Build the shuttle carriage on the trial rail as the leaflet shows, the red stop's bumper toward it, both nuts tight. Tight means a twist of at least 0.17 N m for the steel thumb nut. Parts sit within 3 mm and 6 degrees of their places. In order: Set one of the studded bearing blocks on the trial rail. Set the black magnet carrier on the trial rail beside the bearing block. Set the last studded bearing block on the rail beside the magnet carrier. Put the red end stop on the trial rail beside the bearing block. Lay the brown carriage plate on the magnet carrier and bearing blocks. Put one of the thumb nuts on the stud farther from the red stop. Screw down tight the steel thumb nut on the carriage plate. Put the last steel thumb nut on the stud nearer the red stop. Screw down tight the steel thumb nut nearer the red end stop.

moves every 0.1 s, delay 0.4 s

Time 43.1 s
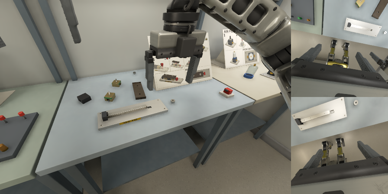C536 R521542321500600500595500532110e585519317 L456513309501600500595499532110e412491261 E481536

hold
B504500506
B515500520
B528501537
B540502552
R498501502 L498501501 B546503560
L498500500 B546502561
R499500500 B541502555
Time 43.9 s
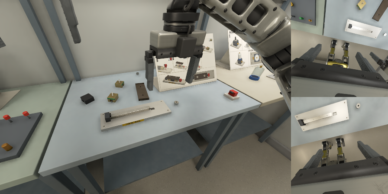C536 R521541321500600500595500532110e587519315 L456513308501600500595499532110e413491262 E481536

B532501543
B518501525
R502499498
L503499498
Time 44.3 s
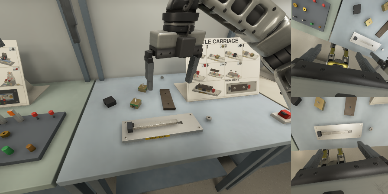C536 R521542321500600500595500532110e585519317 L456513308501600500595499532110e412491261 E481536

hold
hold
hold
hold
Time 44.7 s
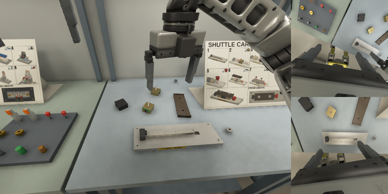C536 R521542321500600500595500532110e585519317 L456513308501600500595499532110e412491261 E481536

hold
L500500500
hold
hold
E493502
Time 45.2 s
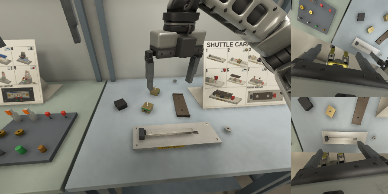C536 R521542321500600500595500532110e585519317 L456513309501600500595499532110e412491261 E481536

E471510
E440521
E416530
E412531
E431524
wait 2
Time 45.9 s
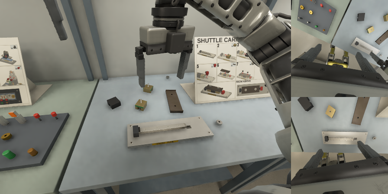C538 R512541322500600500591500541110e576518325 L449512304501600500591499541110e410490252 E475538

hold
hold
hold
hold
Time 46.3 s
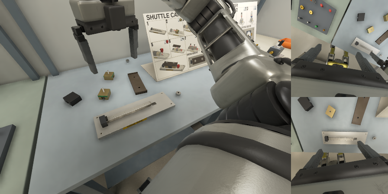C544 R483539321500600500574500567110e543516344 L428510284501600500574499568110e408488223 E457545

hold
R494507504500505500460e501498500 L497505492e496499489
R488516509500511500460e501496499 L494511483e493497477
R479527515500518500463e500494498 L489518472e490496463
R473535520500523500500e495493498 L487523464e489498453
R469540524500527500500e487500500 L484527457e486507449
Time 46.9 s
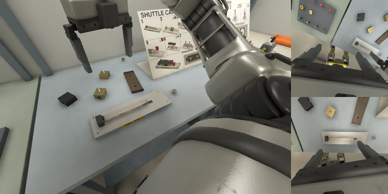C545 R481539321500600500572500569110e541516345 L427510282501600500572499569110e408488221 E456545

R467543525500529501500 L483529453e483518450
R468542524501528501500 L483531452e484525451
R471538521501525500500 L483531452e488528452
R478528516500519500500 L483530452
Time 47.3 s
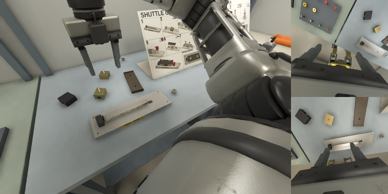C545 R473550327501600500587500549066e540514344 L423517271500600500572499569110e404487206 E456545

R485519511500512501500 L483530452499500501500
R492510505501506501500 L483530452
R497504502501503501500 L484530453
L485528456
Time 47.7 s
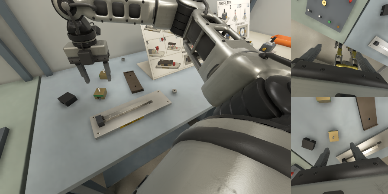C545 R460567337501600500599499511066e531519344 L416531251501600501572499569110e397497184 E456545

R500500500500500500500 L486525461
L490518471
L493512481
L497506491
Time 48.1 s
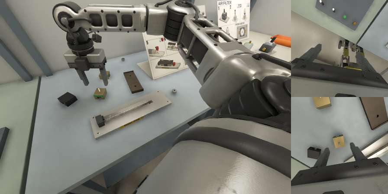C545 R456572341500600500600500498066e528521344 L409544230500600501572500569110e397513163 E456545

L499502497
hold
hold
R500510500
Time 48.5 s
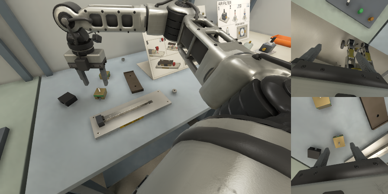C545 R456572341500600500600500498066e528521344 L404552217500600501572500569110e402526151 E456545

R500520500
R500526501
R499526501
R500523501
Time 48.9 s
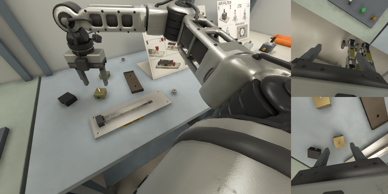C545 R456573341500600500600500498066e528521344 L404553216500600500572500569110e402526150 E456545

R500518500
R500509500
R500503500
hold
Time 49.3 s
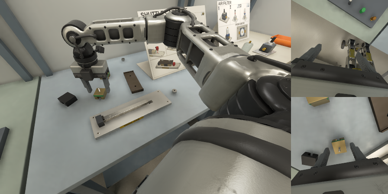C545 R456582341500600500600500498066e528525345 L404553216500600500572500569110e402526150 E456545

R500500500500501500460
R500500500500501500460
R500500500500500500460
R500500500500500500490
R500500500500500500490
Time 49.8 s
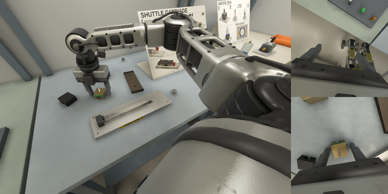C545 R456587341500600500600500498066e527528345 L404553216500600500572500569110e402526150 E456545

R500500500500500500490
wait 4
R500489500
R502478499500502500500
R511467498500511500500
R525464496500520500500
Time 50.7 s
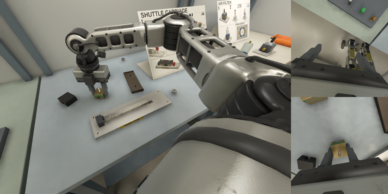C545 R456587341500600500600500498040e527528345 L404553216500600500572500569110e402526150 E456545

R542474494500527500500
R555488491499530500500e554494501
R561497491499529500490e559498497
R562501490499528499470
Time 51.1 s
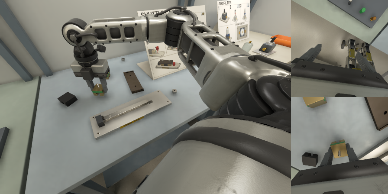C545 R458579340500600500600500491040e530524345 L404553216500600500572500569110e402526150 E456545

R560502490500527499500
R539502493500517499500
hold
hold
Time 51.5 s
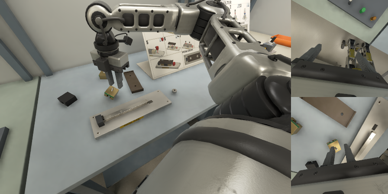C545 R479571337499600500587501452029e551521345 L404553216500600500572500569110e402526150 E456545

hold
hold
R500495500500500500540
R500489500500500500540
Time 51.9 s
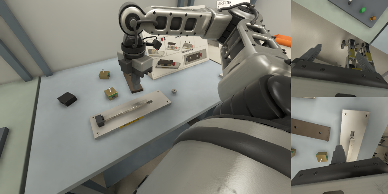C545 R495572334500600501572501431000e567523341 L404553216500600500572500569110e402526150 E456545

R500487500500500500540
R500489500500500500539
R500494500
R500498500
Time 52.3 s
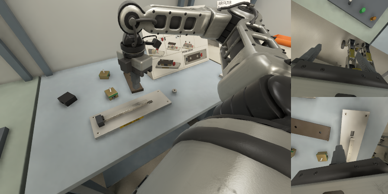C545 R495571334500600500573500431000e567523342 L404553216500600500572500569110e402526150 E456545

hold
hold
hold
hold
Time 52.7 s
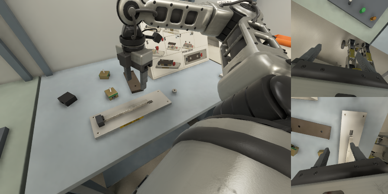C545 R495567334500600500573500431066e566522341 L404553216500600500572500569110e402526150 E456545

hold
R493501507500504500500
R484502516500509500500
R473503525500514500500
R464503533500519500500
R458504538500522500500e460494506
R456505541501523501500
R455504543501524501500
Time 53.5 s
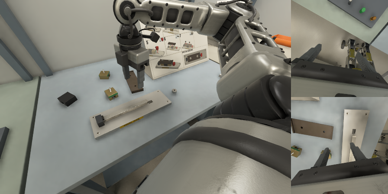C545 R493567336500600500570500428066e563522343 L404553216500600500572500569110e402526150 E456545

R455504542501524500500
R457505540501524500500
R461505536501523501500
R471505527501516501500
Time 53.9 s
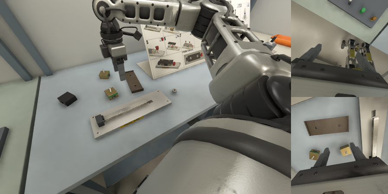C545 R478568351501600499546499411066e547520345 L404552216500600500572500569110e402526150 E456545

R480505518501509501500
R489503510501504501500
R495501505
hold
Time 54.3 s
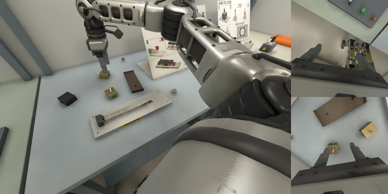C545 R457571370501600499508499400066e524521343 L404552216500600500572500569110e402526150 E456545

hold
hold
hold
hold
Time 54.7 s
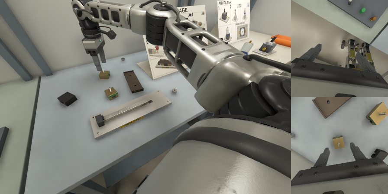C545 R452572375500600500500500400066e515522341 L404552216500600500572500569110e402526150 E456545

R500510501500501500500
R500520501
R500526502
R500526502500501500500
R500523501
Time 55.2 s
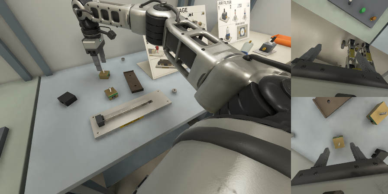C545 R452572375500600500500500400066e515522341 L404552216500600500572500569110e402526150 E456545

R500518500
R500509500
hold
R500500500
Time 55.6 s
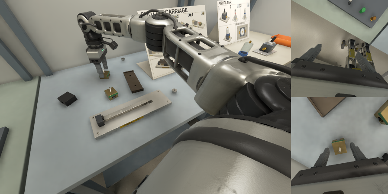C545 R452583376500600500498500400066e515527341 L404552216500600500572500569110e402526150 E456545

R500500500500500500460
R500500500500500500460
R500500500500500500460
R500500500500500500490
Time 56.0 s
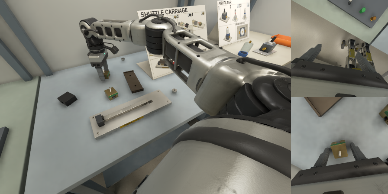C545 R452587376500600500498500400066e515529341 L404552216500600500572500569110e402526150 E456545

R500500500500500500490
R500500500500500500490
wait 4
R500490500
R501479499500499500500
R505466495500496500500
R513460490500493500500
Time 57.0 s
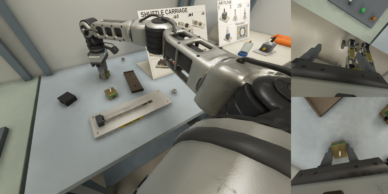C545 R452587376500600500498500400040e515529341 L404552216500600500572500569110e402526150 E456545

R525468482500491500500
R536482475500490500500e549487510
R543492470499489500500
R547496467499489499500
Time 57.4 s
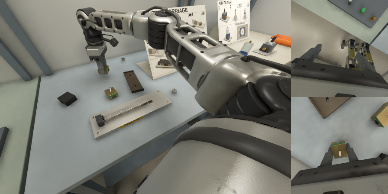C545 R453577375500600500502500400040e517525342 L404552216500600500572500569110e402526150 E456545

R548499466499489499500
R549500465499490500500
R549500465499490500500
R549499465499490499500
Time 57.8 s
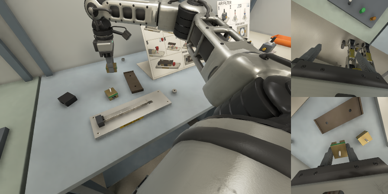C545 R469570364500600501518501402040e536520345 L404553216500600500572500569110e402526150 E456545

R548499465499490499500
R548500465500489500500
R544506469500490500500
R538513474499492499500
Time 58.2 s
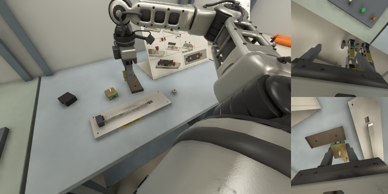C545 R490570349499600500532501405040e559522344 L404553216500600500572500569110e402526150 E456545

R525518482499494499500
R512518491
R504513497
R501505499
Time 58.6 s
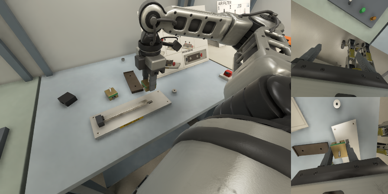C545 R507571336499600501545501411040e579527336 L404553216500600500572500569110e402526150 E456545

hold
hold
hold
hold
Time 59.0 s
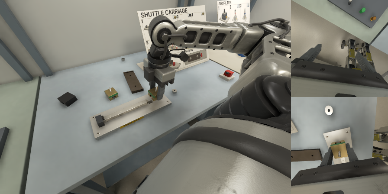C545 R514578331500600500549500413040e586530332 L404553216500600500572500569110e402526150 E456545

hold
R498506499
R496513498
R494512498
R494507497
R493503496
R493501496
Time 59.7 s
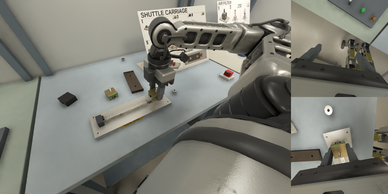C545 R514580331500600500549500413040e586530332 L404553216500600500572500569110e402526150 E456545

R493499496
R491499495e491494505
R484499491
R477499487
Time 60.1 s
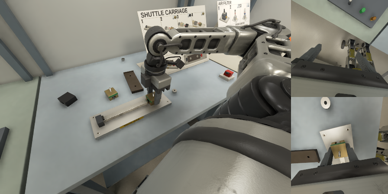C545 R511584330500600500549500413040e583531334 L404553216500600500572500569110e402526150 E456545

R472500484
R469500482
R468500482
R468500482
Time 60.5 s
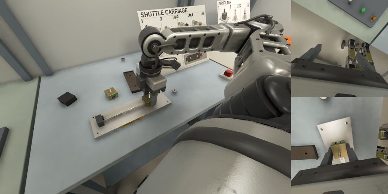C545 R506583327500600500549500413040e578528337 L404553216500600500572500569110e402526150 E456545

R468500482e457491507
R469500482
R475500486
R482500490
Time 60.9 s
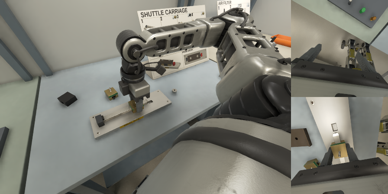C545 R494583320500600500549500413040e562525343 L404553216500600500572500569110e402526150 E456545

R489500494
R494500496
R497500498
hold
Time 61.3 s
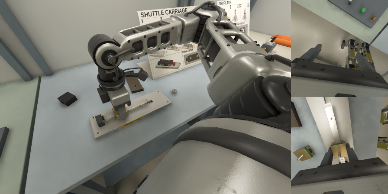C545 R481583313500600500549500413040e545523346 L404553216500600500572500569110e402526150 E456545

hold
hold
R500500500500501500516
hold
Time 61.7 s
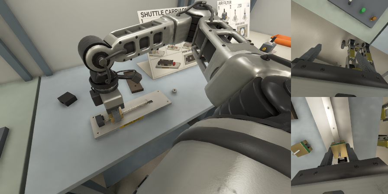C545 R478583311500600500549500413040e541522346 L404553216500600500572500569110e402526150 E456545

hold
hold
hold
hold
R500490500
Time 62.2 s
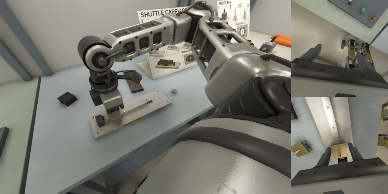C545 R478583311500600500548500413056e541522346 L404553216500600500572500569110e402526150 E456545

R499479501500499500520
R491469504500495500500
R480466509500490500500
R464474515500486500500
R451486520500484500500
R445496523500485500500e455497491
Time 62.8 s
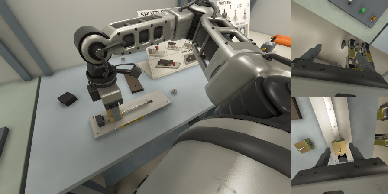C545 R477577311500600500550500413074e541521346 L404553216500600500572500569110e402526150 E456545

R444500523500486500500
R444500523501486500500
R444501523501486501500
R448504522501486501500
